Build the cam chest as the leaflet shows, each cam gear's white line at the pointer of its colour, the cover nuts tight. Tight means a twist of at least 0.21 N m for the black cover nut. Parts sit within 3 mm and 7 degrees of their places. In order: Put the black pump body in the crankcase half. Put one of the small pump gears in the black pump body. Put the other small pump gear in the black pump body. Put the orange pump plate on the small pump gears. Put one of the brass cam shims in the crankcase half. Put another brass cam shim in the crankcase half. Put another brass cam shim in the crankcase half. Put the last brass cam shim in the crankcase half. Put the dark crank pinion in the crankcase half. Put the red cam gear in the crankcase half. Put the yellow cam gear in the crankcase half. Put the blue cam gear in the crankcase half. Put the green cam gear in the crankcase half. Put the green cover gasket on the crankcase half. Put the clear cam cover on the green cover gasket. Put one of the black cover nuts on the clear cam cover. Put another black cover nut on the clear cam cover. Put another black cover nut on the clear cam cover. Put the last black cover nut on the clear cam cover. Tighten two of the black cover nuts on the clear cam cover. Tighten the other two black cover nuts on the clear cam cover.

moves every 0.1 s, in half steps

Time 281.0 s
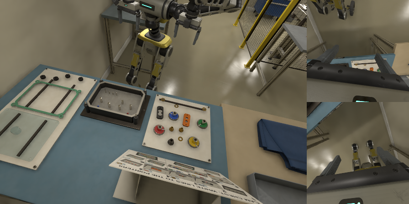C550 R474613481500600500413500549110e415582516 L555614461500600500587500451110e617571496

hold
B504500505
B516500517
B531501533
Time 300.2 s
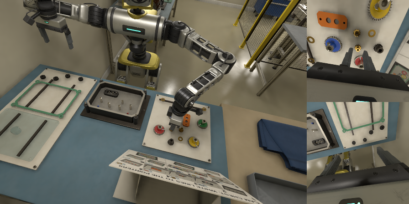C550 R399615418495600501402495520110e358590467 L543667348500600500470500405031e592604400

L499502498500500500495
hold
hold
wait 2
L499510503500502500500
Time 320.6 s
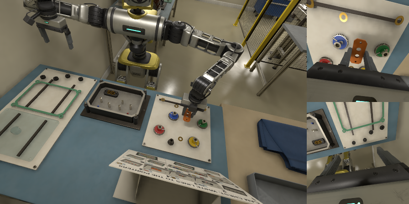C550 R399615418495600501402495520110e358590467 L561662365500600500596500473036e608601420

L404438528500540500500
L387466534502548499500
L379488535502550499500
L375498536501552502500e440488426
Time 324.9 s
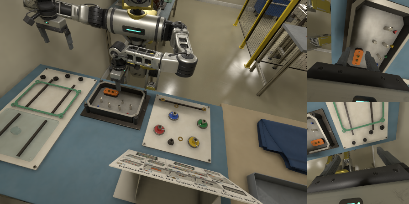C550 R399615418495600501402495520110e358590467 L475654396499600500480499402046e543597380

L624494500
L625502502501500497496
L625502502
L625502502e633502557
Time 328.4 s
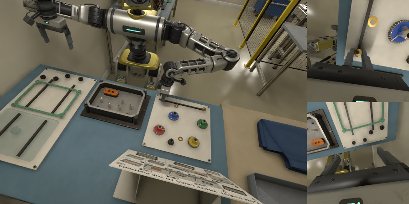C550 R399615418495600501402495520110e358590467 L532671396500600500480500402023e602606411

L482430496
L460418491e472466459
L428426484500502500500e437464430
L398446479e405470407
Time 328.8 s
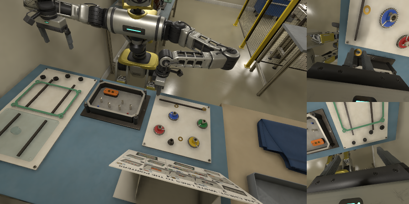C550 R399615418495600501402495520110e358590467 L521656394500600499479499402023e596600403

L380472477e383484405
L373490475e373490417
L371500476500502500500
L371502476
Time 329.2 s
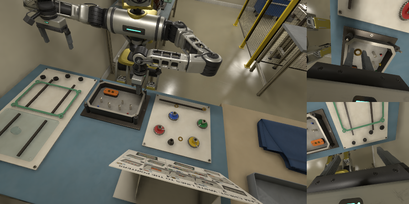C550 R399615418495600501402495520110e358590467 L497653389501600500479500402023e569597385

L371502476501502502500
L372502473
L372502473e379498490
L375504474498502501500
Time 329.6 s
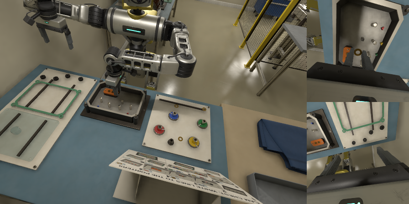C550 R399615418495600501402495520110e358590467 L466654384500600501478501402023e542597380

L386512475
L404522478
L439530485
L471530492
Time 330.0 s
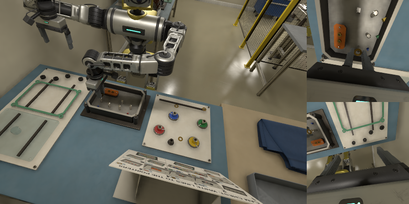C550 R398615418495600501402495520110e358590467 L449658381501600500477501403023e521600382

L492522495
L497512497
hold
hold
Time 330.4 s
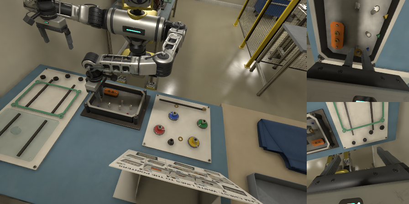C550 R399615418495600501402495520110e358590467 L448660380500600500477500403023e520602383

hold
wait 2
L500510500
L500522500
L500532500
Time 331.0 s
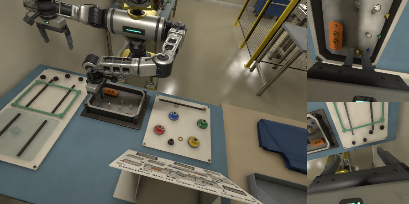C550 R399615418495600501402495520110e358590467 L448662380500600500477500403023e520603383

L500536500
L500538500e503514501
L502538499e496512501
L500524500
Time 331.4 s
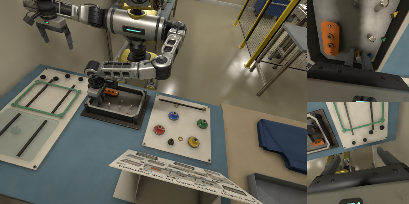C550 R399615418495600501402495520110e358590467 L448671380500600500477500403022e520606383

hold
hold
hold
L500502500500500500509
hold
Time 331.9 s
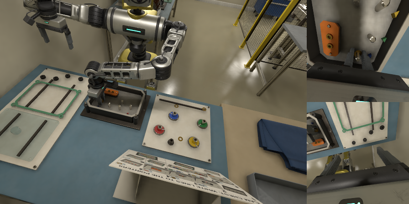C550 R399615418495600501402495520110e358590467 L448671380500600500477500403031e520606383

hold
hold
L500492500
L500474500
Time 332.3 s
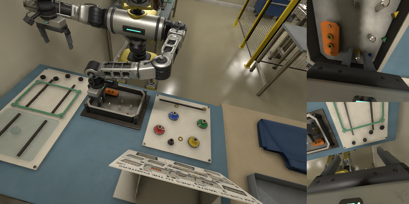C550 R399615418495600501402495520110e358590467 L448670380500600500477500403031e520606383

L504448500500502500500
L515426501500506500500
L541428502500518500500
L579450505500534500500
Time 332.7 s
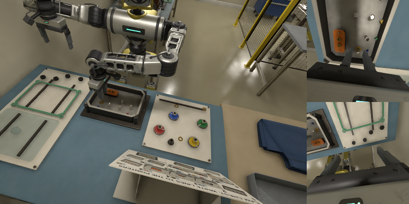C550 R398615418495600501402495520110e358590467 L455656381500600500468500405031e525600381

L608474509500546500505e606484486
L619490509500550500500e618486494
L621498510502552499500
L623502509502552499500
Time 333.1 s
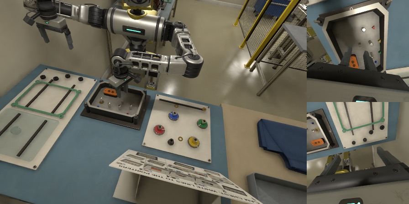C550 R399615418495600501402495520110e358590467 L480653382499600500436499423036e549597380

L623500509502552499500
L621502510501552497500
L621502510499552498500
L623502509499552498500e619502562
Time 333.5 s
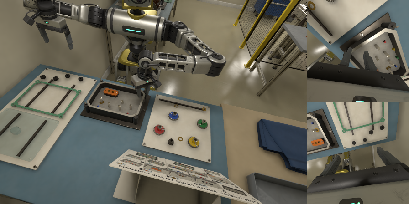C550 R399615418495600501402495520110e358590467 L506654384499600499412499453036e575599388

L623502509502552499500e616498576
L621502510502552499500
L619502511501552497504
L619502511499550498500
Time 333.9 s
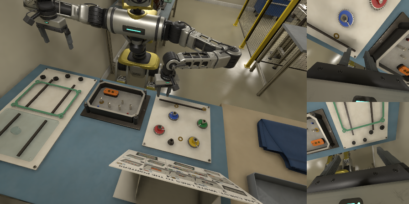C550 R399615418495600501402495520110e358590467 L532654386500600500401500489040e598599406

L612516509500548500500
L596536507500542500500
L572556505501532497500
L546568504501520497500
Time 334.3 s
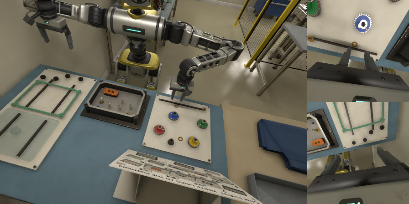C550 R399615418495600501402495520110e358590467 L549661388499600500401499515040e610602426

L524564502499510498503
L510548498
L502530499500502500495
L498516501
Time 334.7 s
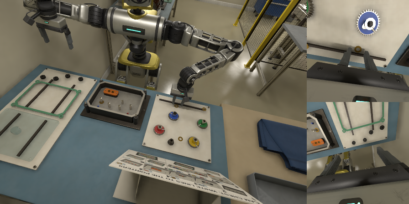C550 R399615418495600501402495520110e358590467 L552672388500600501402500520038e611604428

L500506500
hold
hold
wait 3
L500514500
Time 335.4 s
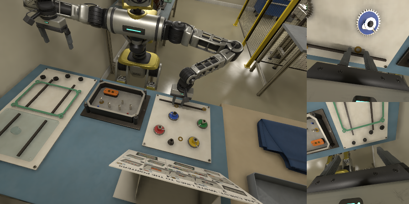C550 R399615418495600501402495520110e358590467 L552672388500600500402500520038e611604428

L500526500
L500522500
L500510500
hold
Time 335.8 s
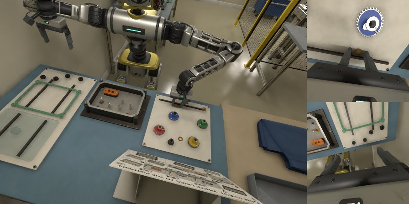C550 R399615418495600501402495520110e358590467 L552676388500600500402500520038e611605427

L500502500
L500502500500500500483
hold
hold
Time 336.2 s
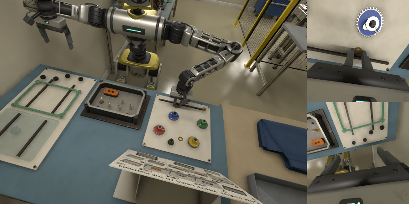C550 R399615418495600501402495520110e358590467 L552676388500600500402500520022e611605427

hold
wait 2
L500482500
L497460499
L487432499
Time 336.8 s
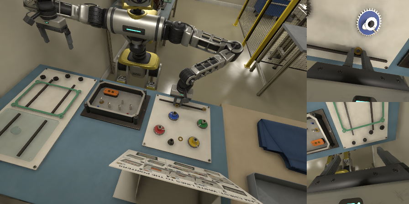C550 R399615418495600501402495520110e358590467 L552672388500600500402500520022e611604428

L473416495
Re500500500 L441418490e474480443
L411434484
L389460482500502500500
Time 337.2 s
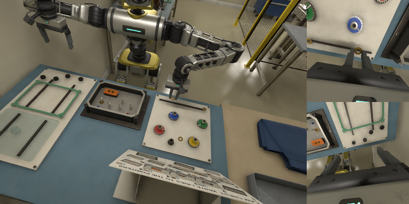C550 R399615418495600501402495520110e358590467 L540656386500600500402500520022e606600416

L378484482
L376496483e403490395
L376500483500502500500
L375500481
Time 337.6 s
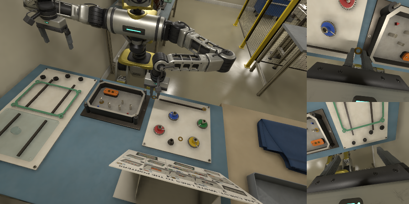C550 R399615418495600501402495520110e358590467 L514654382501600500402501521022e585599394

L375500481
L375500481
L375502481499502503500e378494460
L377502480
